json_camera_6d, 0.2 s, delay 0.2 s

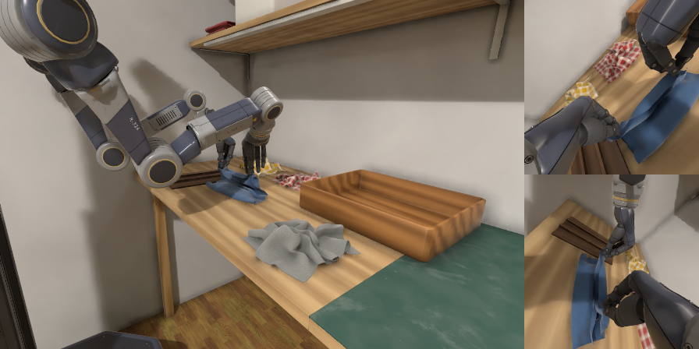R -39 -14 875, -2 95 30, -27 -29 92, 0, tips 15 39 125, 22 49 125, 7 50 127, -13 47 122, -28 49 109. L -142 -37 1000, -13 97 20, -87 -2 -49, 0, tips 17 -45 125, 22 -56 127, 6 -47 125, -13 -47 122, -28 -48 110. Base. Camera 1070, 1 -96 -27
{"right": {"position": [-0.039, -0.014, 0.875], "rotation": [-0.962, 0.065, -0.264, -0.271, -0.295, 0.916], "gripper": 0.000, "thumb": [0.015, 0.039, 0.125], "index": [0.022, 0.049, 0.125], "middle": [0.007, 0.050, 0.127], "ring": [-0.013, 0.047, 0.122], "little": [-0.028, 0.049, 0.109]}, "left": {"position": [-0.142, -0.037, 1.000], "rotation": [0.469, 0.237, -0.851, -0.874, -0.016, -0.486], "gripper": 0.000, "thumb": [0.017, -0.045, 0.125], "index": [0.022, -0.056, 0.127], "middle": [0.006, -0.047, 0.125], "ring": [-0.013, -0.047, 0.122], "little": [-0.028, -0.048, 0.110]}, "base": [0.000, 0.000, 0.000]}

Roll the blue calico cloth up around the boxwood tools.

{"right": {"position": [-0.040, -0.013, 0.875], "rotation": [-0.963, 0.063, -0.261, -0.268, -0.294, 0.917], "gripper": 0.000, "thumb": [0.018, 0.069, 0.110], "index": [0.019, 0.032, 0.117], "middle": [0.005, 0.039, 0.120], "ring": [-0.013, 0.047, 0.122], "little": [-0.028, 0.049, 0.109]}, "left": {"position": [-0.143, -0.037, 1.000], "rotation": [0.469, 0.237, -0.851, -0.874, -0.016, -0.486], "gripper": 0.000, "thumb": [0.019, -0.077, 0.110], "index": [0.020, -0.035, 0.118], "middle": [0.005, -0.040, 0.121], "ring": [-0.013, -0.048, 0.122], "little": [-0.028, -0.048, 0.110]}, "base": [0.000, 0.000, 0.000]}
